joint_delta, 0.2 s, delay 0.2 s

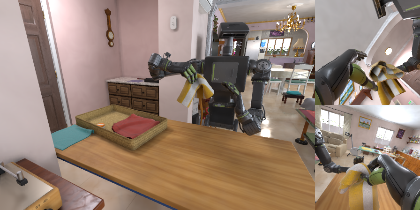R joints 79 44 -60 78 141 -78 -37, 476 -117 1171, -35 54 -77, 25 84 48, 8, tips 25 35 124, 19 61 127, 4 56 126, -13 49 122, -28 50 109. L joints 21 0 -7 80 143 -82 -109, 442 16 1096, 14 -95 27, 32 -22 -92, 96, tips 15 12 123, 21 -106 124, 4 -106 125, -12 -107 122, -27 -101 104. Torso joints 447. Base. Camera 1286 94 1295, -84 -44 -31, -46 89 -1

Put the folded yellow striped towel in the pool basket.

R500500501500501501499492t492522492i500482493m501494497r500500500l500500500 L540455453402566453416499t500500500i500500500m500500500r500500500l499497498 B500500500
